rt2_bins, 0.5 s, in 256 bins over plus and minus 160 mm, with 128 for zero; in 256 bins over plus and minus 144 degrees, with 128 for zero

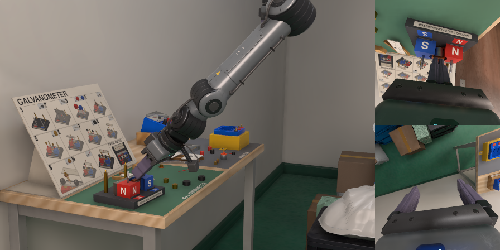R 392 -525 427, 0 0 -100, 0 100 0, 94. L 301 612 77, 71 4 -71, -5 100 0, 2. Base. Camera -483 1720 452, 49 -85 -18, -87 -50 1

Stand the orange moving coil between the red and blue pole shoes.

0 128 128 128 128 128 128 0 128 128 127 128 128 128 211 128 128 128
